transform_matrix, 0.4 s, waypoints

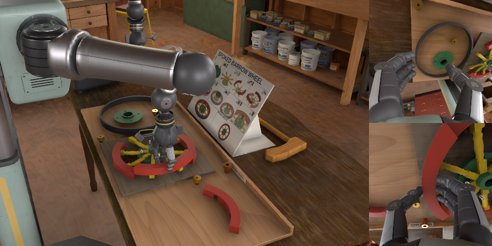R 377 -184 842, 1 -1 -100, 1 100 -1, 22, tips 0 -23 145, 23 20 146, 0 16 146, -23 20 146. L 476 410 957, -7 -23 -97, 6 -97 23, 64, tips 0 42 145, 23 -39 147, 0 -39 147, -23 -39 147. Base. Camera 20 -1168 1587, 34 80 -49, 92 -40 0
right matrix: -1.000 0.009 0.006 0.377 0.009 1.000 -0.005 -0.184 -0.007 -0.005 -1.000 0.842; gripper: 0.022; thumb: 0.000 -0.023 0.145; index: 0.023 0.020 0.146; middle: 0.000 0.016 0.146; ring: -0.023 0.020 0.146
left matrix: 0.996 0.056 -0.073 0.476 0.037 -0.972 -0.232 0.410 -0.084 0.228 -0.970 0.957; gripper: 0.064; thumb: 0.000 0.042 0.145; index: 0.023 -0.039 0.147; middle: 0.000 -0.039 0.147; ring: -0.023 -0.039 0.147
base: 0.000 0.000 0.000

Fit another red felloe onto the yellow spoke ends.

right matrix: -1.000 0.007 -0.002 0.378 0.007 1.000 0.002 -0.183 0.002 0.002 -1.000 0.836; gripper: 0.008; thumb: 0.000 0.002 0.133; index: 0.023 0.007 0.142; middle: 0.000 0.003 0.141; ring: -0.023 0.007 0.142
